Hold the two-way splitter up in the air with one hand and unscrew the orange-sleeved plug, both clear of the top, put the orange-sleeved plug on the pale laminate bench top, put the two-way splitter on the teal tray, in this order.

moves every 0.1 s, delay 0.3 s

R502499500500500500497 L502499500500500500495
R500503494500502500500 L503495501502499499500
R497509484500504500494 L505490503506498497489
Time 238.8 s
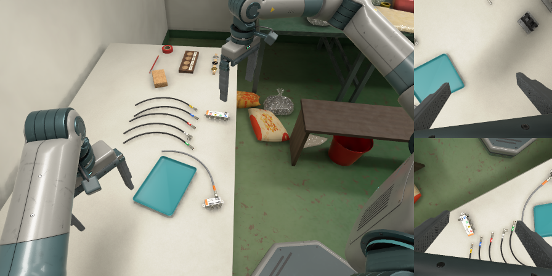C550 R524635415500600500434500425128e604580442 L439644316500600500434500425128e461590234

R494517471500507500500 L507482506510497495500
R491523460500510500495 L509475509514495493492
R489528452500512500500 L511470511517494492500
R487531448500513501494 L512467512519494491492
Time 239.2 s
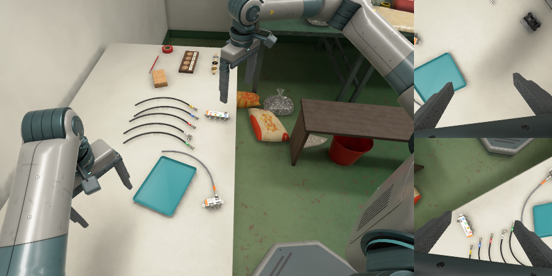C550 R523638411500600500431500428120e602581441 L440642317502600505435506424115e461590232

R487532446500514501500 L513466513520494491500
R487532445500514501495e465511482 L513465513520494491492
R487533446499514500500e464511480 L513465513520493491500
R488532446499514500495 L513464513520493490491
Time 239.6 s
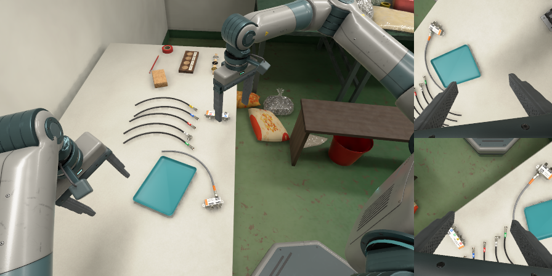C550 R519648395500600501421500438109e592585437 L443632321511596526442527423099e463590226

R488532446499514500500 L513464512520493490500
R487533446500514501494 L512464512520494490492
R487533446500513501500 L512463512520494490500
R487532445500513501495 L512463512520494490492e507507481
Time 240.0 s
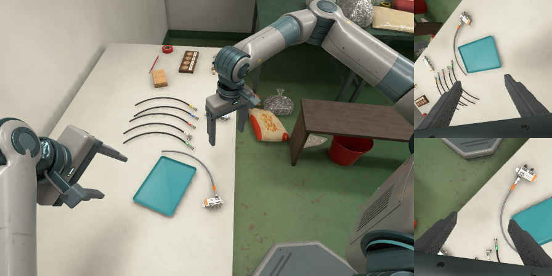C550 R514659377501600500412501452099e580588430 L447620325518586548452550428082e465592219

R487532446499513501500 L512462512520493491500e508506480
R487530445499514501497 L509462506520493491496e509505479
R489526446500512501500 L508463498519493492500e509508479
R491520449501510501500 L506467489517493493500
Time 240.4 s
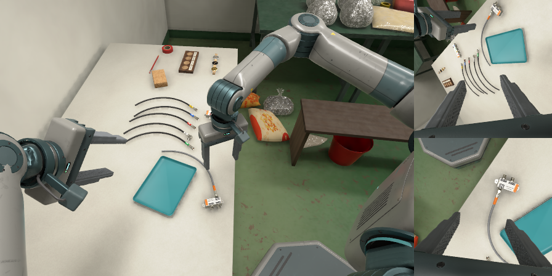C550 R509670361500600500406500467088e568593420 L450609332523572566463569438066e467594214

R505489501501497500500 L502500485499501502500
R509482516501494500500 L500500485499500501500
R508481519 L496501484
R504492497 L492503485
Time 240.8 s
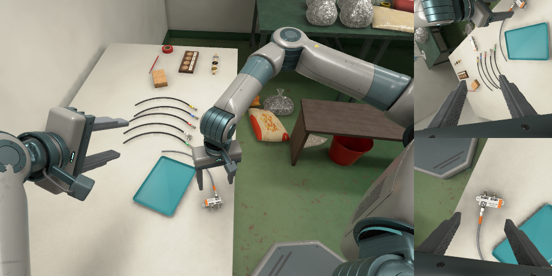C550 R506678349500600499403500477085e559597411 L453605336525565572466575443062e468595211

R501496492 L493502485
L497497490501499500500
R500496492
R499497493 L494499491
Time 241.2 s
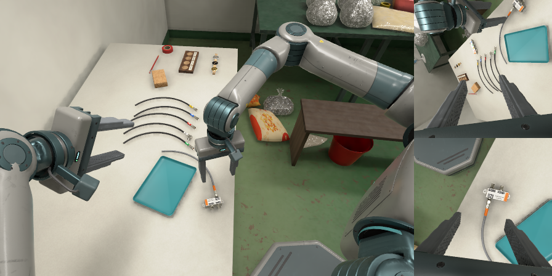C550 R508674356500600499404500473085e564595416 L456605336526566571465575443062e468595211

L501496490501500500500
R501496493 L497496492
L496497492
R501497495 L502497491501500500500
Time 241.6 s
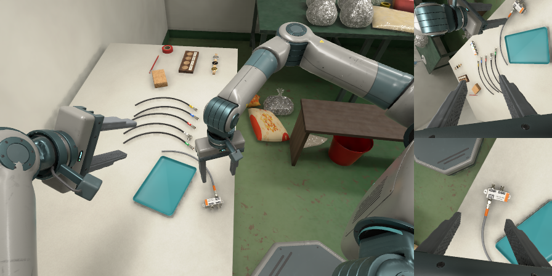C550 R508674356500600499404500472085e564595416 L456605336526566570465574443062e468595211

R501498497 L502497491
R500498498 L501496492
L500498493
L500498493
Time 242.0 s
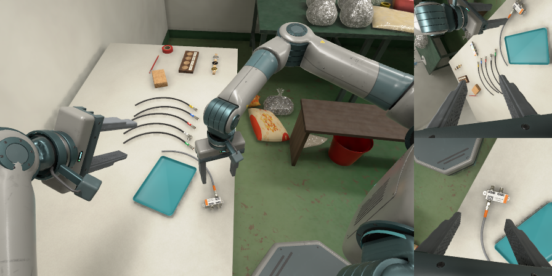C550 R508674355500600499404500472085e564595416 L457605336527566570465574443062e468594212

L500498493
L500498494501500500500
R501498496
R501498496
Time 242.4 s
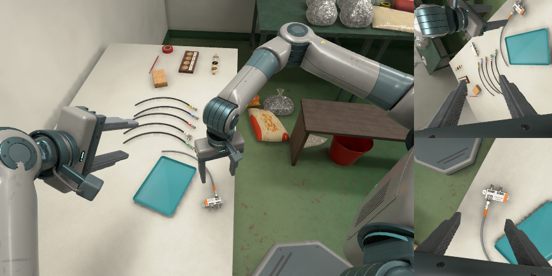C550 R508674355500600500404500472085e564596416 L457605336527566570464574443062e468594213

L500499497
R501499497 L500499500
R502499497 L501499504
L500500505
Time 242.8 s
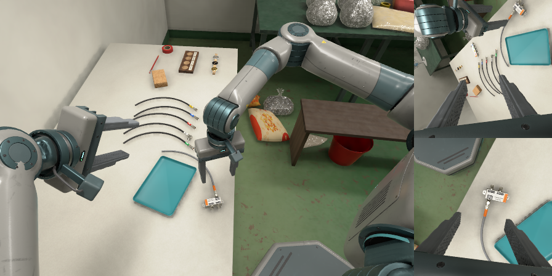C550 R508674355500600500404500472085e564596416 L458605336527566570464575444062e467594213

R500500498
R499500500
R499500501
R501499502
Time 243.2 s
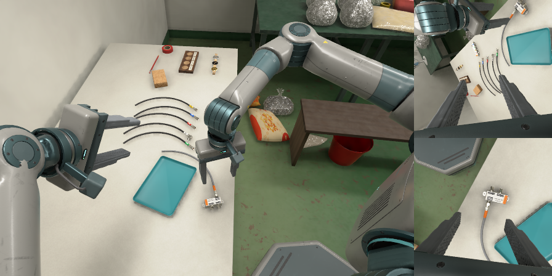C550 R509673354500600500404500472085e564596416 L458605337527566571464575444062e466594215

R501502499 L504497501500500500497
R500509492500502500500 L508494501
R497517483500503500496 L511491500500500500496
R493525475500505500500 L513490500
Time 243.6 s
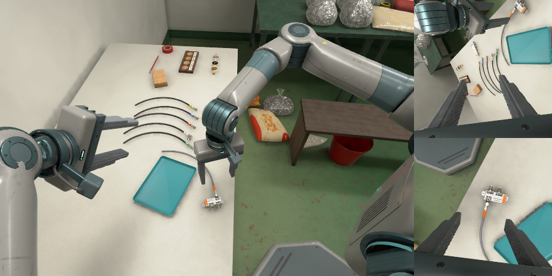C550 R508674354500600500404500472085e564596417 L457605338527565571465575444059e466594216

R492530472500505501495 L515488500500500500496
R492531474500505501500 L516487500
R495529480500504501496 L517486501500500500496
R497526489 L517486502
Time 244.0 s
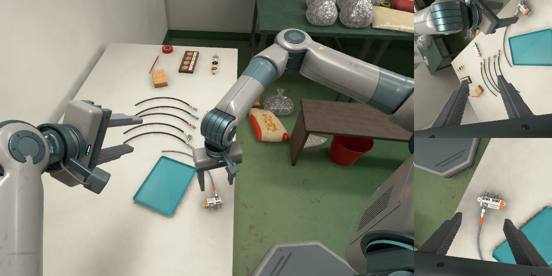C550 R506681348501600500403501477078e560601412 L461603338527565571465575444051e466593216

R500523495 L517487502
R501520498 L516488502
R501515499 L513490501
R501510500
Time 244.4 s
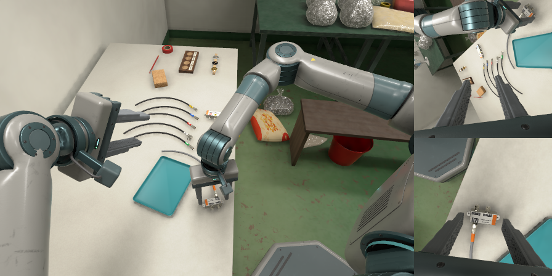C550 R504691343500600500402500480074e556607408 L466599338527565571465575444047e466591217

R501504500500500500497 L505497500500500500497
hold
hold
R501498500500500500460
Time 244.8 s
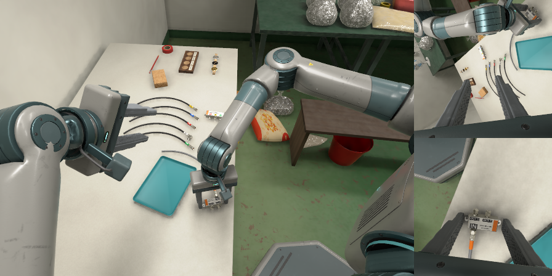C550 R504695342500600500402500480074e556610407 L469596339527565571465575444044e466590217

R501498500500500500460
R501499500500500500460
R501499500500500501490
R502499500500500501490
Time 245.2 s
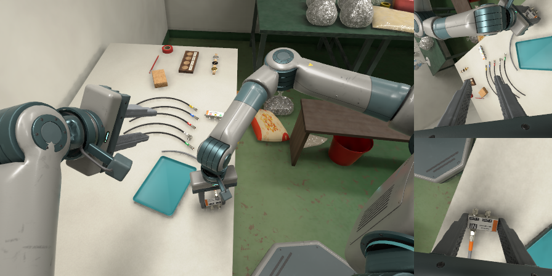C550 R504695342500600500402500480054e556610407 L469596339527565571465575444044e466590217

R502499501500500500490
R501499501500500500500
hold
R501499500
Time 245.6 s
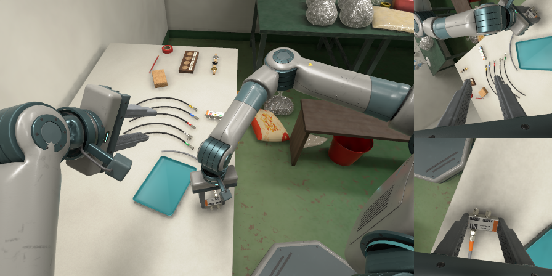C550 R504695342500600500402500480054e556610407 L469596339527565571465575444044e466590217

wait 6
R502498500 L503497500
hold
hold
R502498500 L503498500
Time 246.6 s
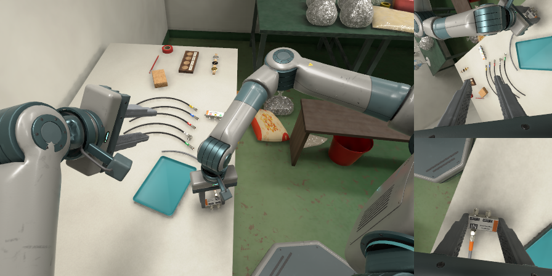C550 R504695342500600500402500480054e556610407 L469596339527565571465575444044e466590217

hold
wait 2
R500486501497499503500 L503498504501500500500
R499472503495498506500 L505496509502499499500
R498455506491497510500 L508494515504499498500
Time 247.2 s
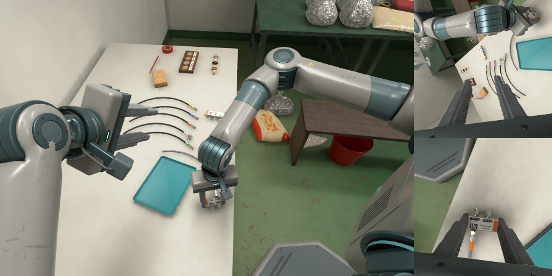C550 R505695342500600500402500480054e556610408 L469596339527565571465575444044e466590217

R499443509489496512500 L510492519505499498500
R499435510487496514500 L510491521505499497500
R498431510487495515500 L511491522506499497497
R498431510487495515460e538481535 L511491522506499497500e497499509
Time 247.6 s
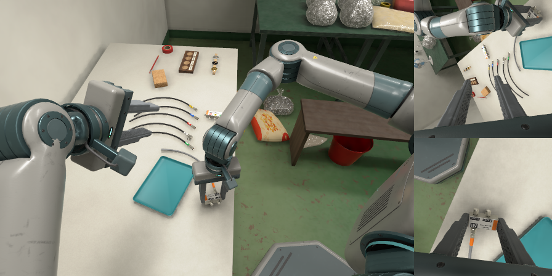C550 R504686343493600494403492478055e560607412 L470595342528563573466577446044e466590218

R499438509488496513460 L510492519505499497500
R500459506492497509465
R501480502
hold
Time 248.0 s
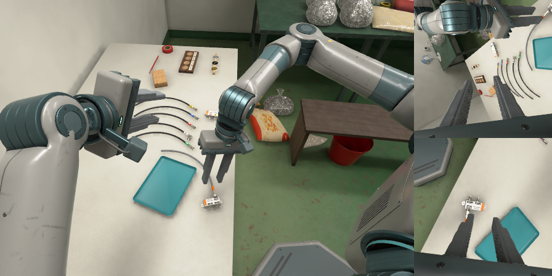C550 R503661347475594477408470476005e575598427 L474592350529557577470582451041e465590222

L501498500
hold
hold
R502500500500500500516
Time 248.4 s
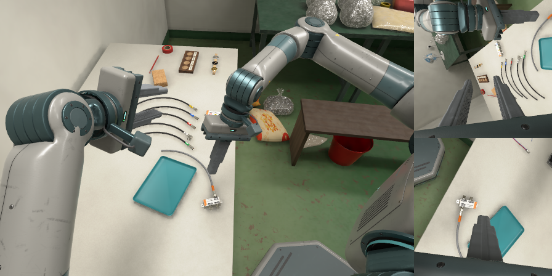C550 R502656348472592473409466476000e577597429 L474592351529556578471583452041e464590222

R502508498503501497500 L502499500
R502517495506502494540
R502529492509503490526
R503537490512504487529
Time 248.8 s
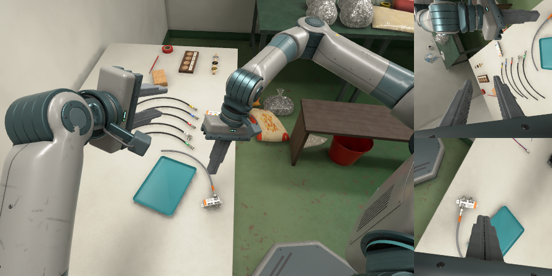C550 R503657348473593474409466476016e577597429 L474591351529556578471583452041e464590222

R504542489513505484500
R504543489514505484516
R504538491513505486500
R504530492511504489500
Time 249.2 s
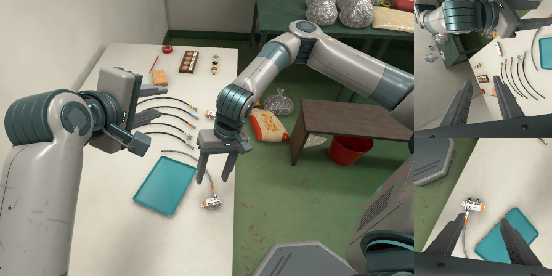C550 R503668345485598486405482476069e567598420 L474592351529556578471583452041e464590222

R503518495
R502508498503501497500
hold
hold
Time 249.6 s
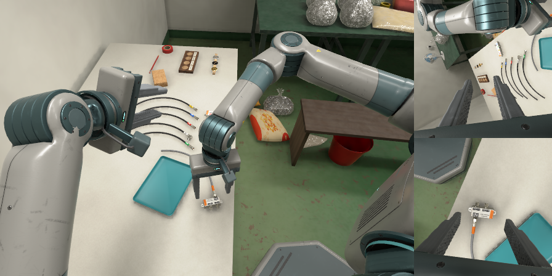C550 R504679342499600499402499480085e557600408 L474592351529556578471583452041e464590222

hold
hold
hold
R501507499
R501515499500500500495
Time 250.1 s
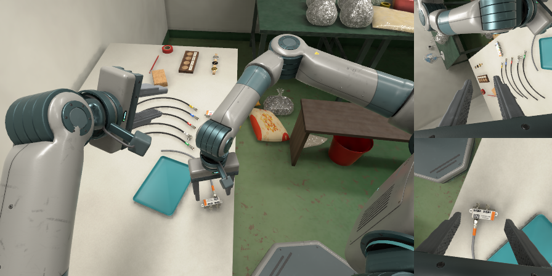C550 R504680342500600500402500480085e557600408 L474591351529556578471583452041e464590222

R501524499
R501528500500500500495
R501527500
R501524501500500500497
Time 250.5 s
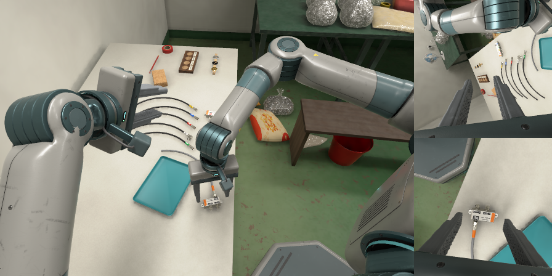C550 R504684341500600500402500480080e556603407 L474591351529556578471583452041e464590222

R501518500
R501514500
hold
hold
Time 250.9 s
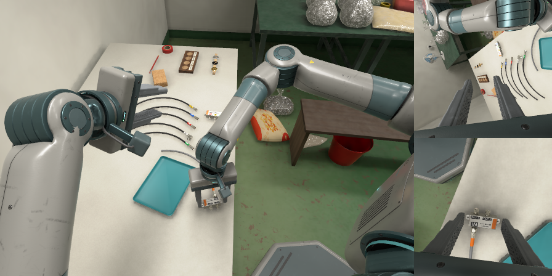C550 R504693342500600500402500480072e556608407 L474592351529556578471583452041e464590222

R501500500
R501499500500500501460
R501499500500500501460
R501499500500500500460
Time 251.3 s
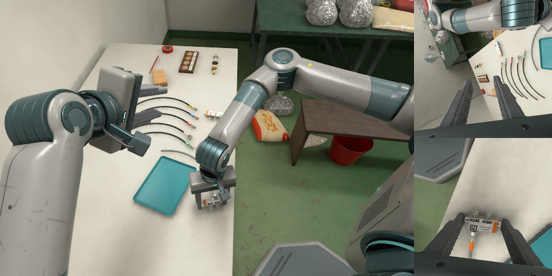C550 R503695341500600500402500480072e555610407 L474591351529556578471583452041e464590222

R501499501500500500490
R501499500500500500490
R502499500500500500490
hold
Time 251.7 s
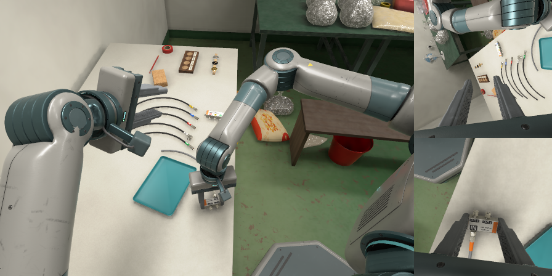C550 R503695342500600500402500480054e555610407 L474591351529556578471583452041e464590222

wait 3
R500486502498499503500 L503498503501500500503
R500472505495498506500 L505496507502500499500
R499454508492497510500 L507495512503499498500
R499443509489496513500e529476535 L509493515503499498500
R499435510487496514500 L509493516504499498500
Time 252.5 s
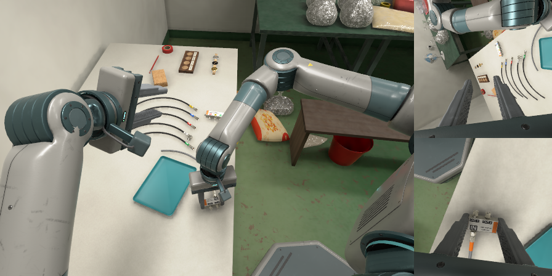C550 R503693342499600499402499479054e557608409 L474591351530555578471583452044e464590223

R498431509486495515500 L509492516505499498500
R499430510486495515500 L508493517505499497497
R498430510487495515500 L508493517505499497500
R499434513487495516500 L508493518505499497500
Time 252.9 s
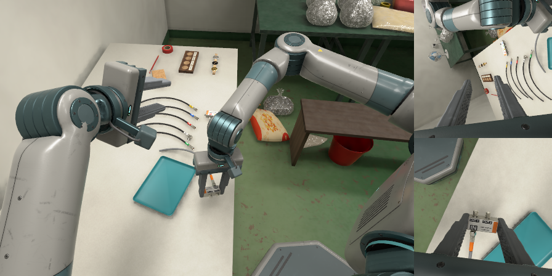C550 R503675345485598486404482477054e568600421 L477590356530551580473585455044e463590225

R499439516486495516500 L509492517505499497500
R500449521485495517500 L509492517505499498500
R500456525485494517500 L510492517504499498500
R500462528484494518500e550525530 L509492518504499498497
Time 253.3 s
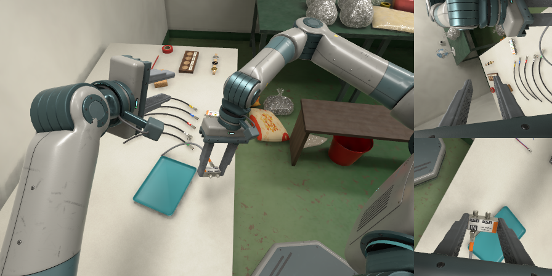C550 R502652348469591471411462476054e581597432 L479588362531546583477589460041e462591228

R501464529484494518500e548528526 L509492517505499497500
R501465530484495518500e545532521 L509492517505499497500
R501465530484495518500 L509493516505499497500
R501465531484495518500 L509492517505499497500
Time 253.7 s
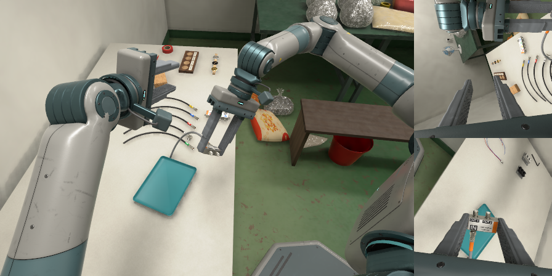C550 R501638356456576453422441478054e597604442 L481585368531541586480591464038e461590232

R502465531484494518500 L509492517505499497500e498498512
R503464531484494518500 L509492517505499498500
R503464531484495518500 L509492517505499498497
R503464531484495519500 L508492517505499498500
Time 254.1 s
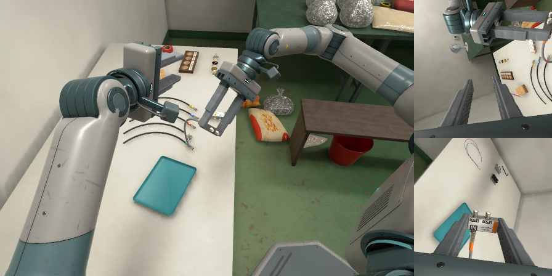C550 R501627366445556438437424487054e610615448 L483583373532535588484594469038e461591235

R503464531484495519500 L508492516505499497500
R503464532484494519500 L508492516504499497500
R504464532484494518500 L508493516504499497500
R504463532484494518500 L509492516505499497500
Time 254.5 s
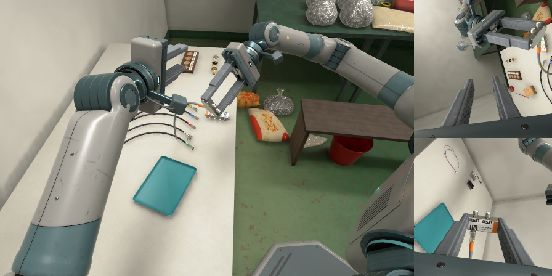C550 R502615377441532426454411498054e617629448 L486581379532529590486596474035e460590239

R505463531484495518500 L508492516505498497497
R505463532484495518500 L508492516505498498500
R505463532484495518500 L508492517505499498500
R506463533484494519500 L509492516505499498500
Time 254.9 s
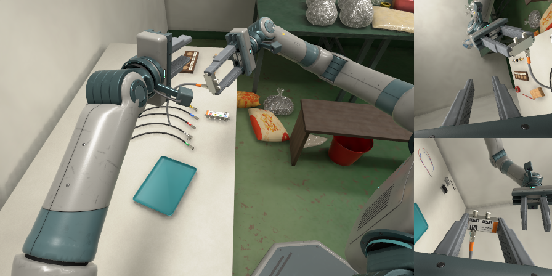C550 R503603388442506419473405512054e616640444 L488578385531523592490597479035e460590243

R506464533484494519500e473516483 L509493516505499497500
R506464533484494518500 L509493516505499497500
R507464533484495518500 L509493517504499497497
R507464533484495518500 L510494522504499498500
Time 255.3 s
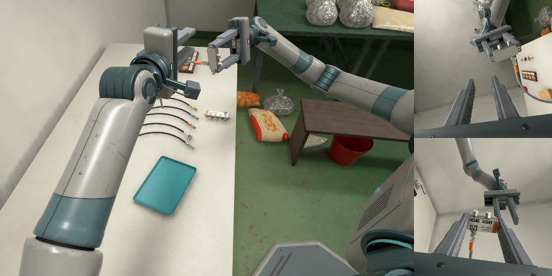C550 R504591399449480417491404528054e610648439 L490576391531518594493598484032e459589247

R507466533485495517500 L511496528503499498497
R506469529487495515500 L513499535e502489534
R506475523489496513500 L515502540e504486540
R504483514 L515503538e505486539
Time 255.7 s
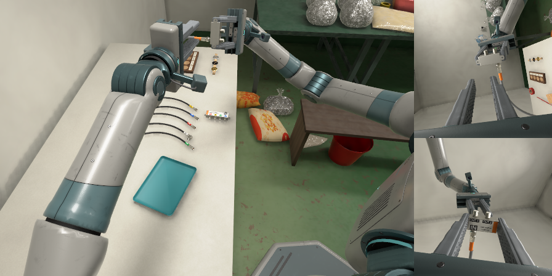C550 R506580410460456420508411545054e600650434 L493574397530512595496599489027e459588253

R503491506 L513502532
L508501520
R501498498499500501500
R501498498
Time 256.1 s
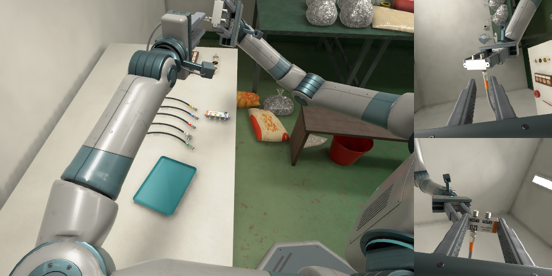C550 R507573418470442424517419555054e594649431 L497575410530511595497599489027e461583265

hold
hold
hold
hold
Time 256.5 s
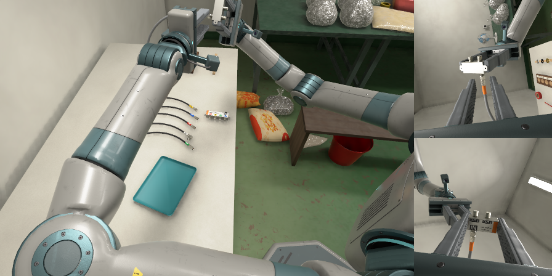C550 R507572418471441425518419556054e593649430 L498575414530511595497599490027e461582267

hold
hold
L502500498
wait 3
R501499498 L503500506500500500494
L505500512
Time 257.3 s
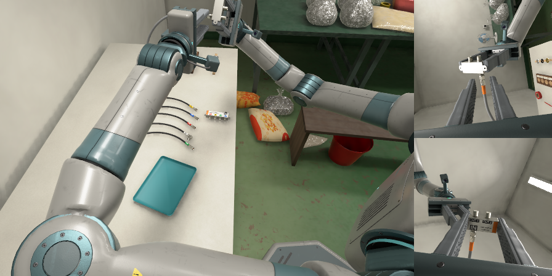C550 R507572418471441425518419556054e593649430 L498576413530511595497599490027e461582267

R501499498 L507501516
L508501516
L506500513
L505499509
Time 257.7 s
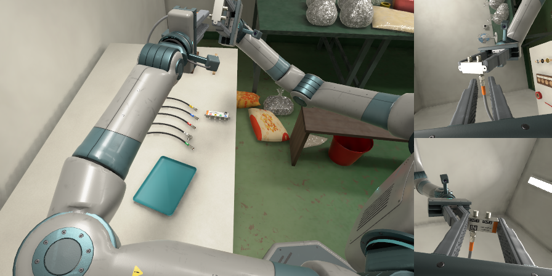C550 R507572418471441425518419556054e593649430 L498576415530511595497599490021e461582269

hold
R501499498502499500500 L502500501499500501479
R501499497508499498500 L502500500493500503500
R501498496515500495500 L502500499486500505500
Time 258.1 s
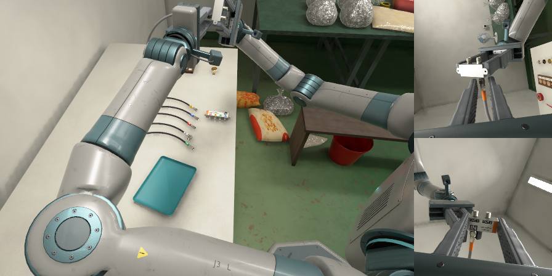C550 R507572418471441425518419556054e593649430 L500576420530511595497599489021e462581274

R501497495521500493500 L502500499481500507500
R501498495523500493500 L503500499478500507500
R501498495524500493500 L502500499477500508500
R500499495524500493500 L502500498476500508500e520464526
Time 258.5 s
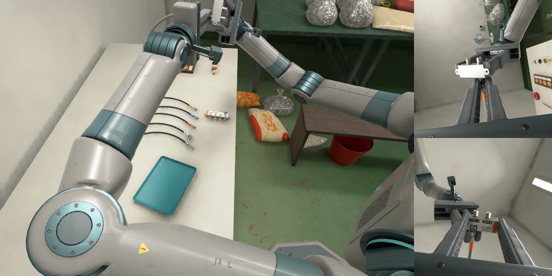C550 R507572418470449420515414549054e594642434 L500576420530520593494598481010e464577276

R500499495524500492500 L501500498476500508500
R500499495524500492500 L501500498476499507500
R500499496523500493500 L501500499477500507500
R500499496523500493500 L501500499477500508500
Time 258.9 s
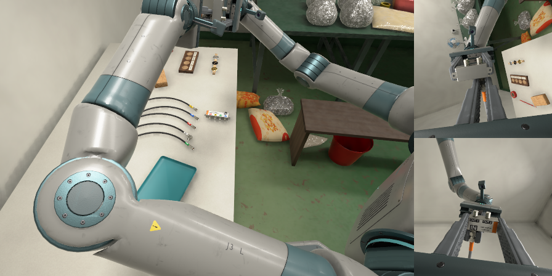C550 R507572416467475409508403524054e594627439 L500577420527546585486589456010e469566283

R500500496523500493500 L500500499477500508500
R500500496523500493500 L500500499477500508500
R500500495523500493500 L500500498477499508500
R500500495523500493500 L500499498477499508500
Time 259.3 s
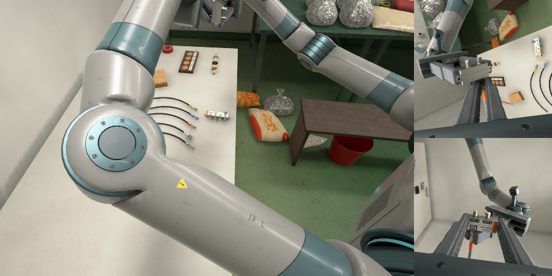C550 R506573415466503406499400497054e593611440 L500577420522569569479572434010e478556294

R500501495523500493500 L499500498477499508500
R500501496521500494500 L499500498479500507500
R501501497515500496500 L501500498485500505500
R501500497507500498500 L502500498494500503510
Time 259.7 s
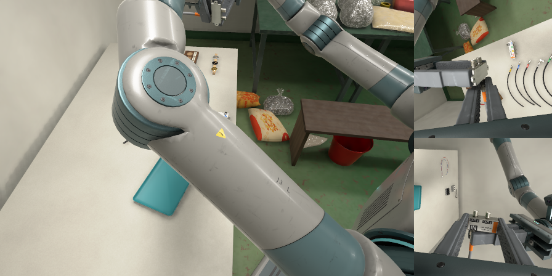C550 R506573415467531411491405471054e591596439 L500577420515587548474550417010e492549310

R501498498495500502500 L501499498505499499500e490500488
R500497498485500505500 L500499498515499496500
R500497499478500507500 L499498497522500493500
R501497500475500508500 L500498498525500492500
